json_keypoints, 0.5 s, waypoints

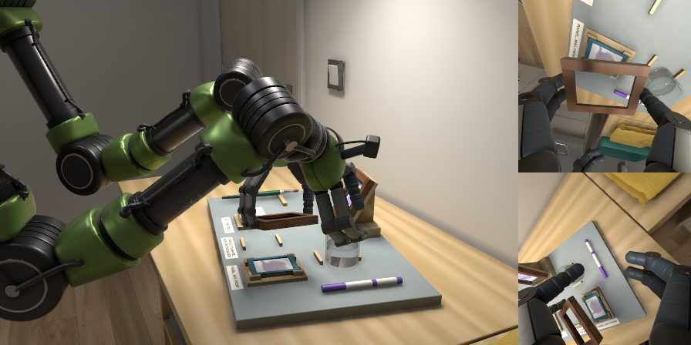R 641 -190 1021, 50 3 -87, -42 -86 -27, 54, tips 0 -36 133, 12 35 135, -12 35 135. L 560 -41 979, -3 -27 -96, 95 29 -12, 99, tips 0 57 145, 12 -59 147, -12 -59 146. Base. Camera 384 -812 1310, 17 94 -30, 98 -18 -2
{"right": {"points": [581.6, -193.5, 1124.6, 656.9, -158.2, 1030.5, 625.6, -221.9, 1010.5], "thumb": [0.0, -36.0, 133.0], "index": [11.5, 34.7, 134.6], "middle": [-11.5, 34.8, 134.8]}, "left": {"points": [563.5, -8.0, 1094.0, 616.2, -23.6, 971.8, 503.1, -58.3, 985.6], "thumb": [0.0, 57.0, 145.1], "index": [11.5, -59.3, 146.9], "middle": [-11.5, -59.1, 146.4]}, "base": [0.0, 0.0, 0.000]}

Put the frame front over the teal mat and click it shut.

{"right": {"points": [582.9, -192.9, 1125.3, 656.6, -157.7, 1030.2, 626.0, -221.1, 1011.0], "index": [11.5, 34.9, 134.5], "middle": [-11.5, 35.5, 135.4]}, "left": {"points": [546.8, -63.7, 1064.2, 598.3, -65.1, 943.8, 493.5, -66.0, 944.7], "thumb": [0.0, 9.8, 138.3], "index": [11.5, -19.4, 144.0], "middle": [-11.5, -18.2, 143.4]}, "base": [-0.2, -0.6, 0.000]}
